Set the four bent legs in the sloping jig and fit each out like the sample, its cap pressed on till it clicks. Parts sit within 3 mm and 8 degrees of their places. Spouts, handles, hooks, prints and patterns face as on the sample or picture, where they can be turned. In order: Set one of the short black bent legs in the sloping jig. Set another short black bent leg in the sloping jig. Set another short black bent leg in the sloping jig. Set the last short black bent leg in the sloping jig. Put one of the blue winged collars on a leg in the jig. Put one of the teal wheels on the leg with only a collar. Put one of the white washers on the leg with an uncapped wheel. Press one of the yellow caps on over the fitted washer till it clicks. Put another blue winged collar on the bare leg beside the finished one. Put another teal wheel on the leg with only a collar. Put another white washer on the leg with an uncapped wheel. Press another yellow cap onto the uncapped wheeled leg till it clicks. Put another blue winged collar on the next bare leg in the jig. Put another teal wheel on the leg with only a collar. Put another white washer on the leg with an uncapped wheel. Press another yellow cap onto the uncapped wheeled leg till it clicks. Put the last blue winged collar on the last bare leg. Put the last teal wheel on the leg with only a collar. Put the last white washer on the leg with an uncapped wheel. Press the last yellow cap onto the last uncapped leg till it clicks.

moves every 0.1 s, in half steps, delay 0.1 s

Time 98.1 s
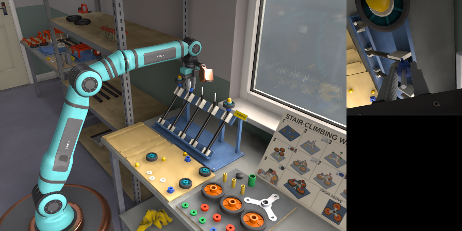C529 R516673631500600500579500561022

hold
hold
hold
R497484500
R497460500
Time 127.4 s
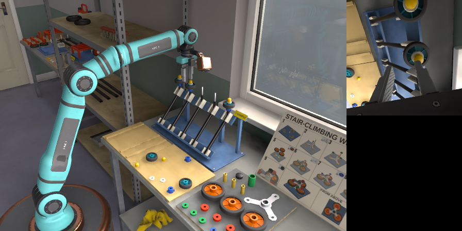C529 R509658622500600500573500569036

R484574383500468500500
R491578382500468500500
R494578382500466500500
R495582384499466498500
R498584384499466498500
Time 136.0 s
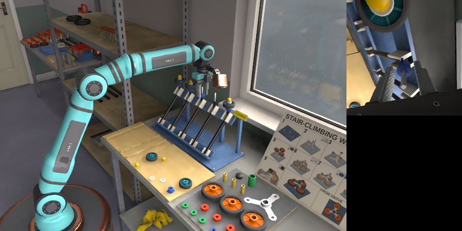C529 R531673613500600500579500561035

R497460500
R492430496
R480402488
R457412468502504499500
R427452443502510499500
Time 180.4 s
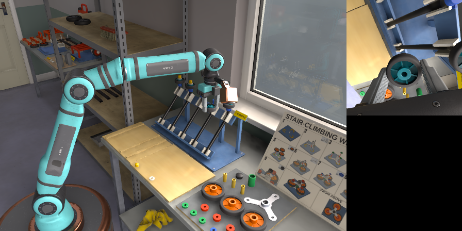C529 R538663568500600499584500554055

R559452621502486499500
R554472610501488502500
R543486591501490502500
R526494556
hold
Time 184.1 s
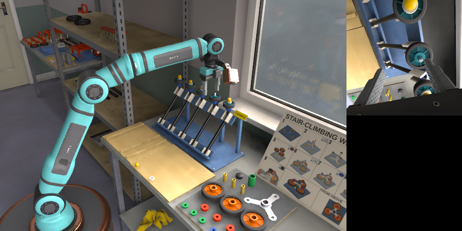C529 R535658586501600500579500561058

R408562412
R414570413
R414574413
R415574411498500501500
R415576411
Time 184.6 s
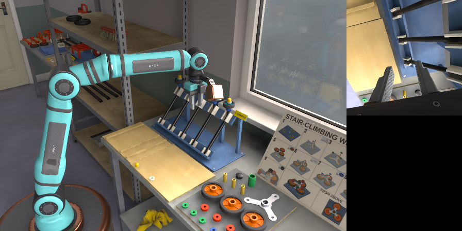C529 R517671569501600501579499561038

R416576413
R416576413
R416574413
R415574411
R415574411
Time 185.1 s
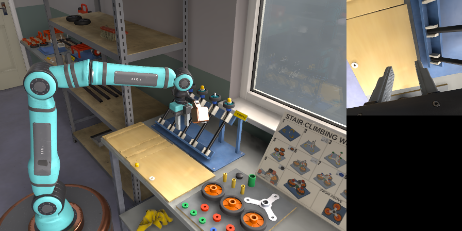C529 R501687551500600500579500561038

R416576413
R416576413
R416576413
R416574413
R416574413
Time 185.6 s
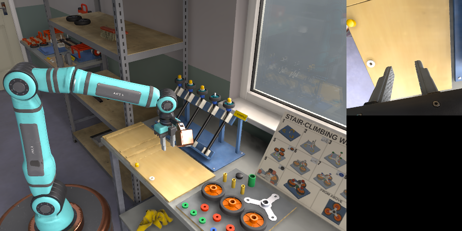C529 R484703533500600500579500561038

R419574416
R429562426
R444550442
R464528464
R481514482
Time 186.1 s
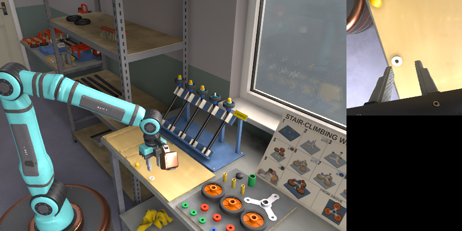C529 R470717518500600500579500561038

hold
hold
hold
R500512500
R502528499
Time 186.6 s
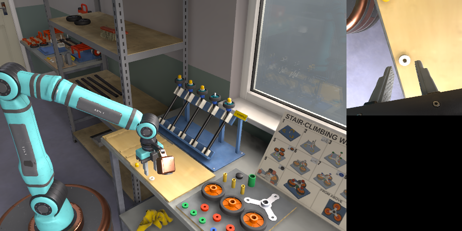C529 R469718517500600500579500561038

R502544499
R499548498
R497540500
R497526500
hold
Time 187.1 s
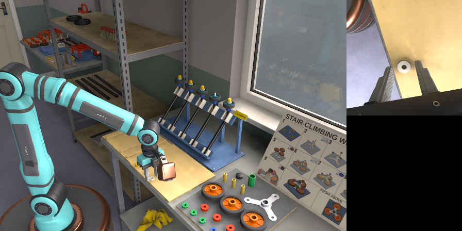C529 R470727516500600500579500561038

hold
hold
R497498500500500500474
hold
hold
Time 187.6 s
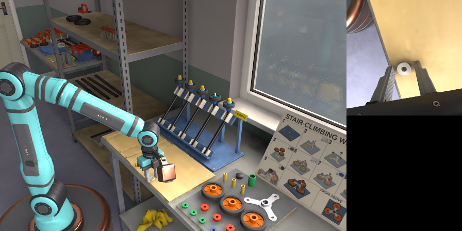C529 R469727516500600500579500561023

hold
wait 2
R498474501
R504448505
R520418522
R542404543
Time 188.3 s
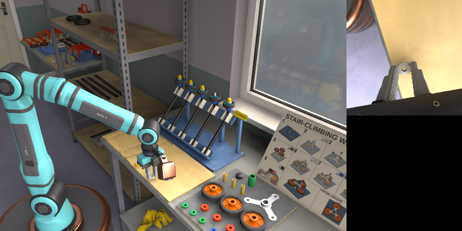C529 R470721517500600500579500561022

R563404565
R577410579
R586414587
R589418590
R589418590
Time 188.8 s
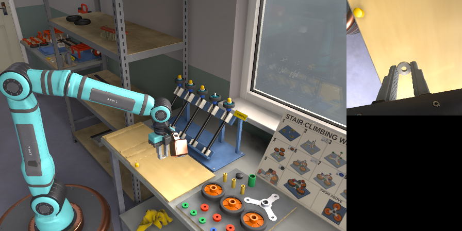C529 R485703532500600499579501561022

R589418590
R589418590
R589418590
R588420589
R588418589
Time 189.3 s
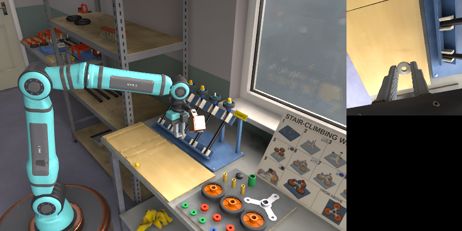C529 R504687550500600499579501561022

R586418590
R589418590502500499500
R589418590
R589420590
R589420590
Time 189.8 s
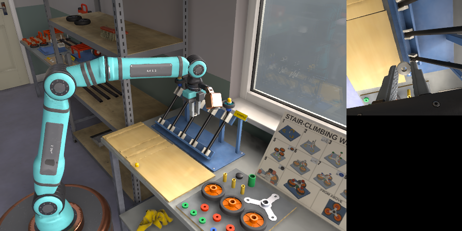C529 R522671569500600500579500561022

R589424590
R593434595
R594446594
R584464584
R569478568
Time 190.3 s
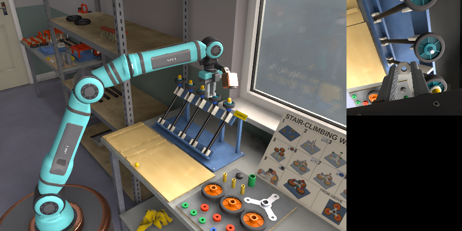C529 R541659588500600500579500561022

R541490542
hold
hold
R498496501
hold
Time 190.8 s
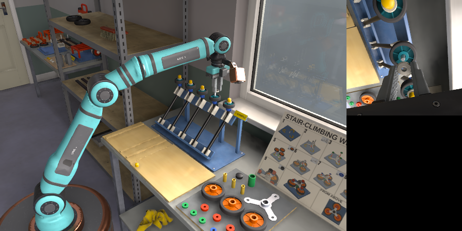C529 R546658593500600500579500561022

hold
R492504509
R486510514
R486516514
R489518509
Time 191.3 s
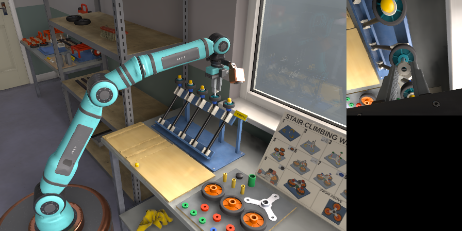C529 R545660595500600500579500561022

R494522502
R497524500
R499520498
R499514498
hold
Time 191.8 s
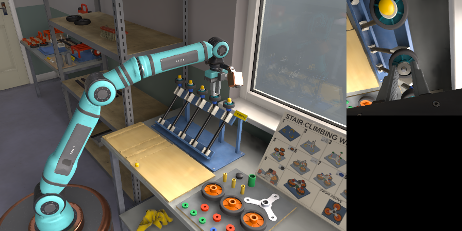C529 R545664595500600500579500561022

hold
hold
R497498500500500500514
hold
hold
hold
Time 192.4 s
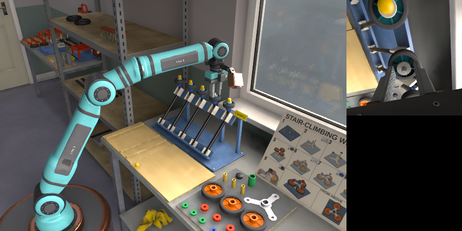C529 R545665595500600500579500561036

R497492500
R497472500
R491452495
R459452474
R425468450500500500494
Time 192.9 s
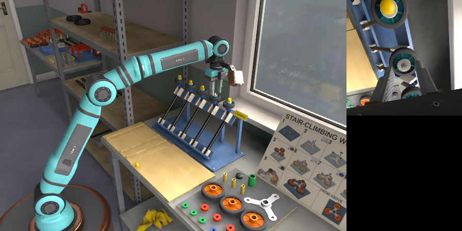C529 R544660594500600500579500561036

R396500432
R385530428
R386556432
R387570436
R387574436
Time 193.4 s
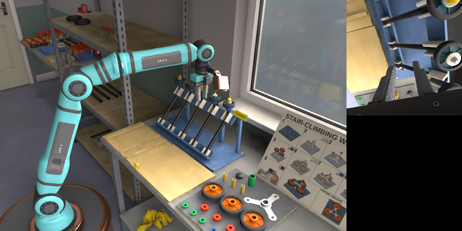C529 R523666580500600500579500561030

R385576438
R385576438
R385576438
R386576439
R385576438
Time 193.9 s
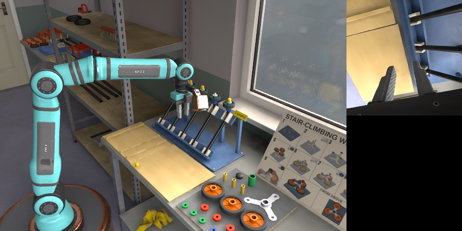C529 R500682568500600500579500561030

R388576438
R387576436
R388576438
R386576439
R385576438
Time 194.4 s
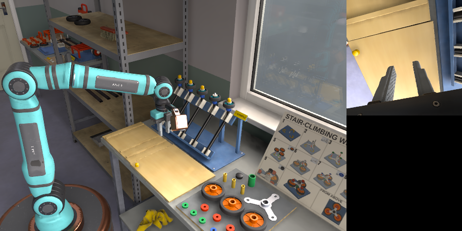C529 R478698555500600500579500561030

R385576438
R388576438
R392574440
R404564449
R422552459
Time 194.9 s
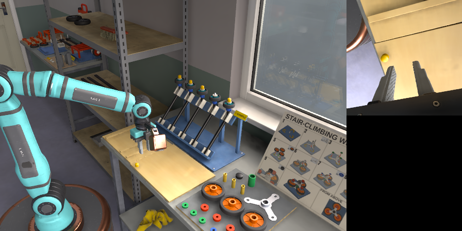C529 R456714543500600500579500561030

R452530474
R475514487
hold
hold
hold
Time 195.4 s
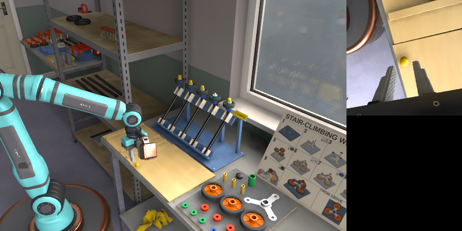C529 R450718539500600500579500561030

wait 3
R500500500
hold
hold
R498498501
hold
hold
R499512498
R499528498
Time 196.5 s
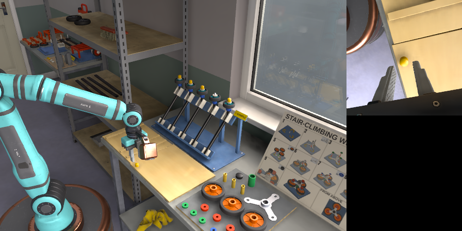C529 R450718539500600500579500561030

R499542498
R499546498
R499538498
R497526500
hold
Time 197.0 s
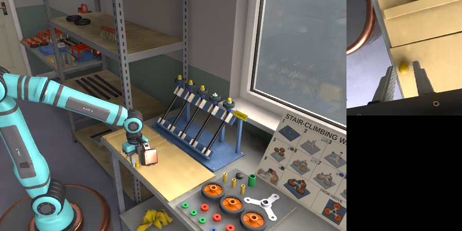C529 R451727539500600500579500561030

hold
hold
R500498500500500500469
hold
hold
